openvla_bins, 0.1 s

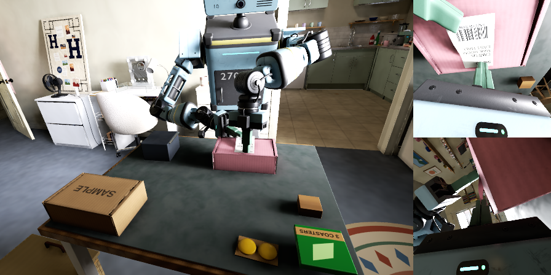R 123 -8 755, 62 41 -67, 9 81 58, 0. L 130 36 673, 1 96 27, 84 13 -52, 0. Base. Camera 419, -6 -90 -43

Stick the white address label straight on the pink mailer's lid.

128 128 128 128 128 128 0 128 129 128 128 128 128 0 128 128 128
